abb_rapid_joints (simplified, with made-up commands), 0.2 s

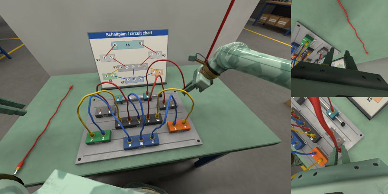R joints 97 36 -91 91 123 -78 -5, 539 -94 146, 8 42 -90, 98 -19 1, 13. L joints 52 131 -67 120 -63 57 108, 271 519 180, 36 -23 -90, 56 83 1, 34. Torso joints 340. Base. Head 12 47. Camera 143 17 495, 66 14 -74, 21 -98 0
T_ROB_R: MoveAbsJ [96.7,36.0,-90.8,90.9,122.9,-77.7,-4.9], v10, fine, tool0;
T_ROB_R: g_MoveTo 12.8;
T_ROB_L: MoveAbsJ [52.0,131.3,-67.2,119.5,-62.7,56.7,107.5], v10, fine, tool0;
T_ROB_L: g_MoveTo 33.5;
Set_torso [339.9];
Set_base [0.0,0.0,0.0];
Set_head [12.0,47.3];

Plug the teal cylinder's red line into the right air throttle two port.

T_ROB_R: MoveAbsJ [89.6,35.9,-86.5,90.7,119.5,-68.4,-11.7], v200, fine, tool0;
T_ROB_R: g_MoveTo 0.0;
T_ROB_L: MoveAbsJ [51.9,131.3,-67.2,119.5,-62.8,56.7,107.6], v10, fine, tool0;
Set_head [11.9,47.3];
